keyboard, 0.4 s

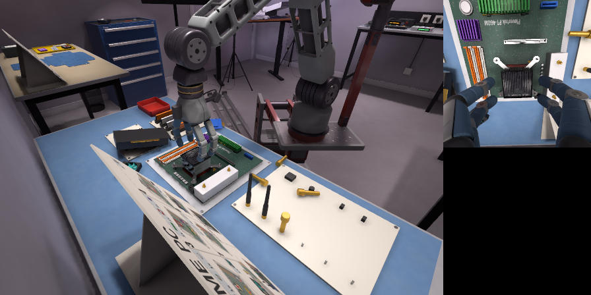R -75 349 489, -1 100 -1, 68 0 -73, 73, tips 18 -45 146, 18 44 146, -18 44 146, -18 -44 146. Base. Camera 439, 0 59 81, 100 1 0

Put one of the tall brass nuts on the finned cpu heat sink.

> d2 r1 e1 x2 thumb 0 3 1 index 0 -3 0 middle 0 -3 0 ring 0 3 0
